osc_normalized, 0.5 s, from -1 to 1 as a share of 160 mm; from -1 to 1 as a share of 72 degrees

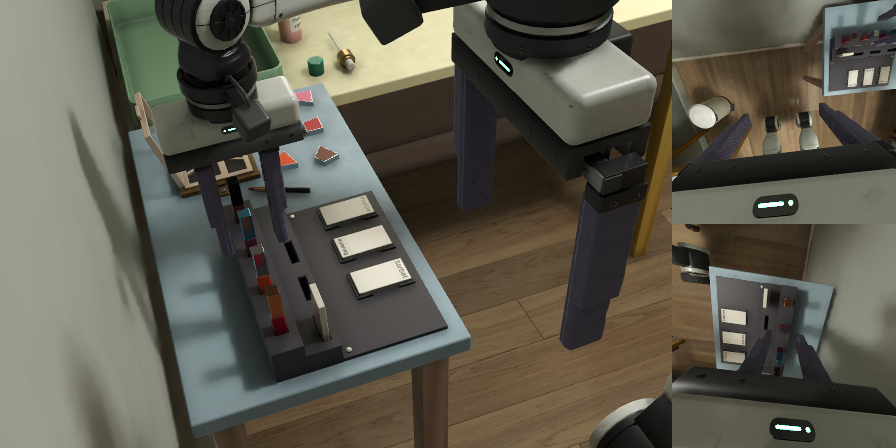R 578 -311 131, 0 0 -100, 100 -4 0, 47. L 440 -18 311, 0 0 -100, 0 -100 0, 128. Base. Camera 652 300 691, -19 -71 -68, -94 34 -9

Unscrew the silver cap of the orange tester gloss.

[-0.005, -0.003, -0.173, 0.000, 0.000, 0.000, 0.59, 0.000, 0.000, 0.000, 0.000, 0.000, 0.000, -1.00, 0.000, 0.000, 0.000]
